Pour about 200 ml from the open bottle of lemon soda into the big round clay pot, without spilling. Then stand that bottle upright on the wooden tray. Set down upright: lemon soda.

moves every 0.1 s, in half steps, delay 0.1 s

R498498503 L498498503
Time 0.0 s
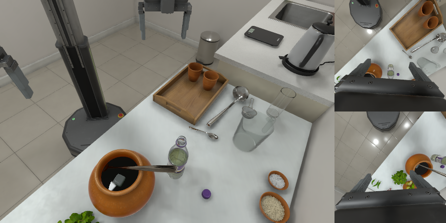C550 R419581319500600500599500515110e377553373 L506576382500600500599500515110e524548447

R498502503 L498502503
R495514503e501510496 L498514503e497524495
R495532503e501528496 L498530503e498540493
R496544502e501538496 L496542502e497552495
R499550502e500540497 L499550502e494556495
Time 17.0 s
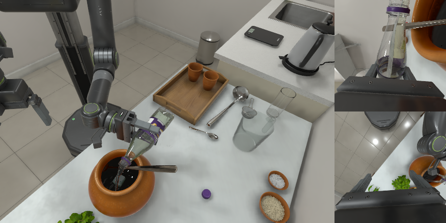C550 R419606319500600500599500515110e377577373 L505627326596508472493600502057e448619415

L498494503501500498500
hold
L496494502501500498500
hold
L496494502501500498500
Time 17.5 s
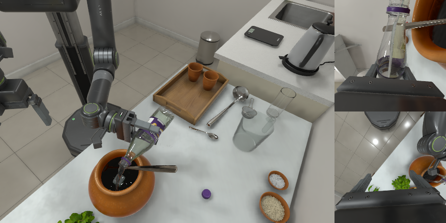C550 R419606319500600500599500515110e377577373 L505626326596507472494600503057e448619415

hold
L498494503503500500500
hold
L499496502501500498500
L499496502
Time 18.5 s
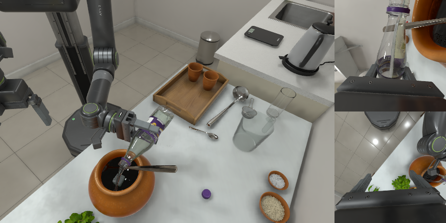C550 R419606319500600500599500515110e377577373 L505626326596506472495600506057e448619415

hold
L496496502501500498500
L496496502504500498500
L497494500
hold
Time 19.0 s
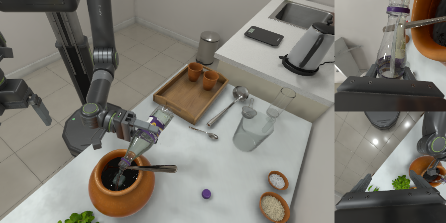C550 R419606319500600500599500515110e377577373 L505625326596506473496600508057e447619415

L498494503
L498494503501500498500
hold
L496494502501500498500
hold
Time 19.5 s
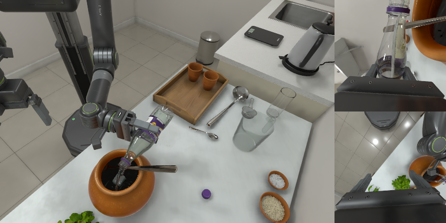C550 R419606319500600500599500515110e377577373 L505625326596505473497600509057e448619415

L498494503501500498500
L499494502
L499494502501500498500
hold
L496494502503500500500
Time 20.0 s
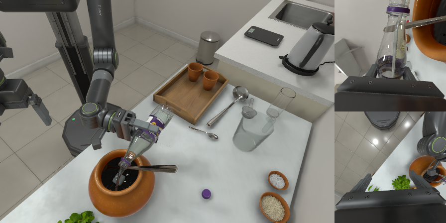C550 R419606319500600500599500515110e377577373 L505624326596505473498599510057e447619414

hold
hold
L499506504492500504500
L499514504481500511500
L499518504473500514500
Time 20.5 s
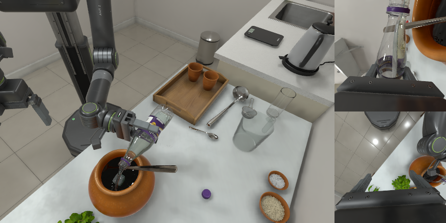C550 R419606319500600500599500515110e377577373 L505625326596506473496600507057e447619415

L498518503469500516500
L497516500469500519500
L497510500469500519500
L501504511468498518500
L507500523471496518500
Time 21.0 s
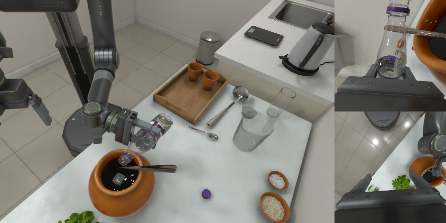C550 R419606319500600500599500515110e377577373 L505630326595513470480596481057e448619416

L513496536472494516500
L516496544470492515500
L518494548469492516500
L519494553469494516500
L522492559470494515500
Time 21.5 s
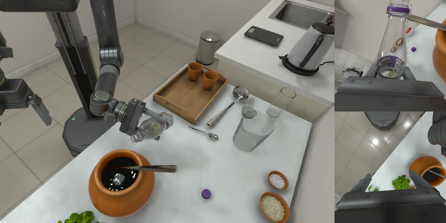C550 R419606319500600500599500515110e377577373 L509630335593520471467582453057e451623424

L524492563472492513500
L525492568470492512500
L525494571469492514500
L527492572469492514500
L527492572467492512500
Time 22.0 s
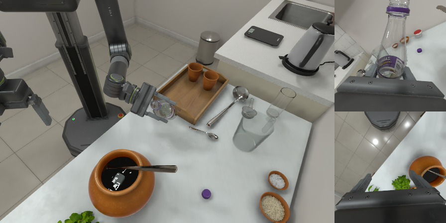C550 R419606319500600500599500515110e377577373 L516629352592525470461559430057e457626441

L527496575468494511500
L529496576468494511500
L530496575468492511500
L528496574468492511500
L527498572468492511500
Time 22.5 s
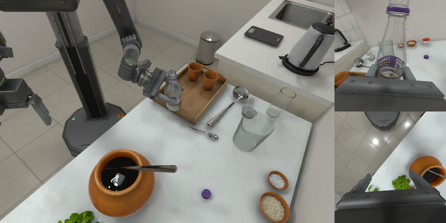C550 R419606319500600500599500515110e377577373 L525628374591526467461527412057e467625462

L525500571468494511500
L521502557473494509500
L515500542481494505500
L507498523490496503500
hold
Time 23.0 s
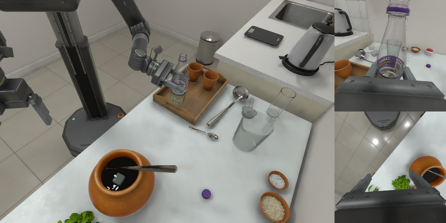C550 R419606319500600500599500515110e377577373 L532629389590526466464501407057e476618481

L498498503500500500500
hold
hold
hold
L497498500
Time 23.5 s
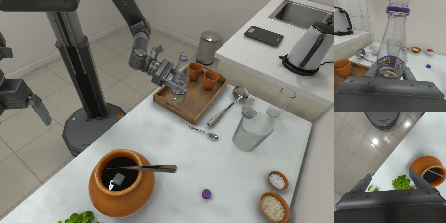C550 R419606319500600500599500515110e377577373 L532629390590526466464501407057e476618482

hold
hold
L501496511
L505494522497500500500
L514494540
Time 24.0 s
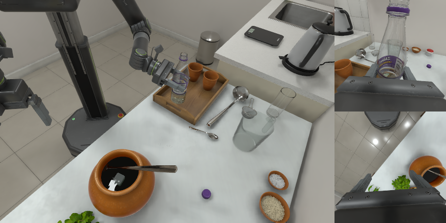C550 R419606319500600500599500515110e377577373 L532629391590526466464501407057e477617482

L524494557500498500500
L531500573500494500500
L533510580500492500500
L528534571500492500500
L520558555501494498500
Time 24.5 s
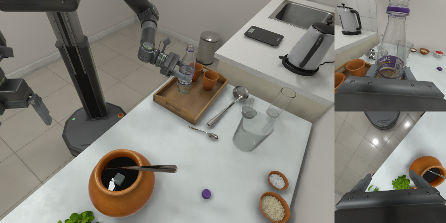C550 R419606319500600500599500515110e377577373 L539630406591526469468500405057e485606496

L509566533
L503562515
L499548504
L498534503
L496520502
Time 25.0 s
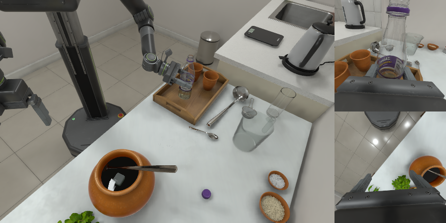C550 R419606319500600500599500515110e377577373 L543647414592525471470501405057e479609498

L496512502
L497506500
L497502500499500502500
L499502502
hold
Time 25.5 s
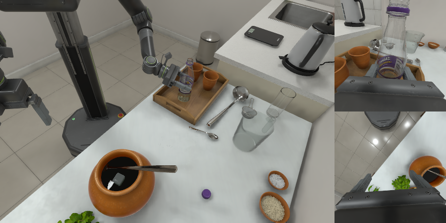C550 R419606319500600500599500515110e377577373 L543650414592526471470500405057e477610497

hold
L496498502
hold
hold
L499498502500500500531
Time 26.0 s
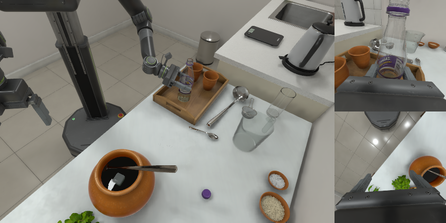C550 R419606319500600500599500515110e377577373 L543650414592526471470500405057e477611497

hold
hold
hold
hold
hold
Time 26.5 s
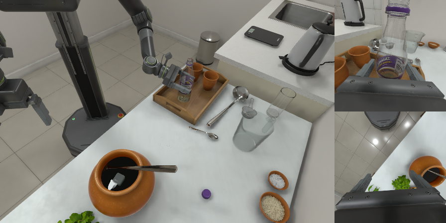C550 R419606319500600500599500515110e377577373 L543650414592526471470500405088e477610497

L496498502500500500522
L488496506
L477492510
L458484515
L439476518
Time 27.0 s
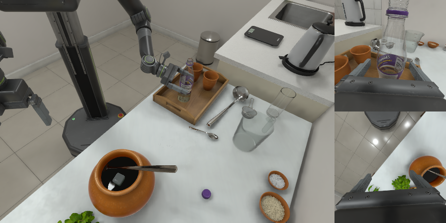C550 R419606319500600500599500515110e377577373 L539649415592526471470500405110e475611499

L424466524
L418456526
L429454522
L444456519
L462466513
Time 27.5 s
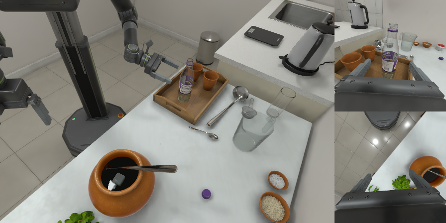C550 R419606319500600500599500515110e377577373 L520639421592527471470500405110e458611507

L478478508
hold
L496496502
hold
hold
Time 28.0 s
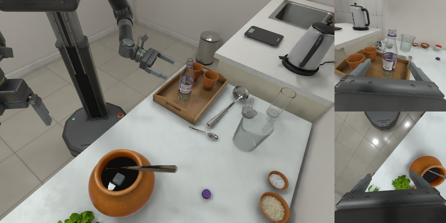C550 R419606319500600500599500515110e377577373 L516635422592526471470500405110e451611509

L499498502
hold
hold
hold
hold
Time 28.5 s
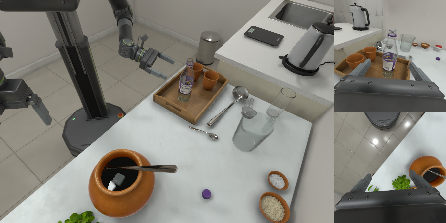C550 R419606319500600500599500515110e377577373 L516635422592526471470500405110e451611509

hold
hold
hold
hold
hold
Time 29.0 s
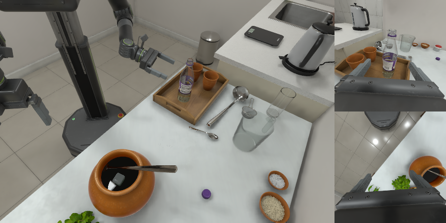C550 R419606319500600500599500515110e377577373 L516635422592526471470500405110e451611509

hold
hold
hold
hold
hold
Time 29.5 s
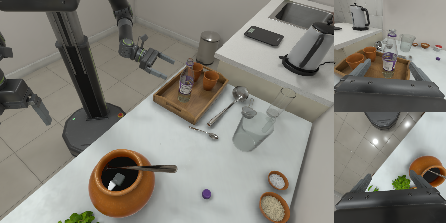C550 R419606319500600500599500515110e377577373 L516635422592526471470500405110e451611509

done
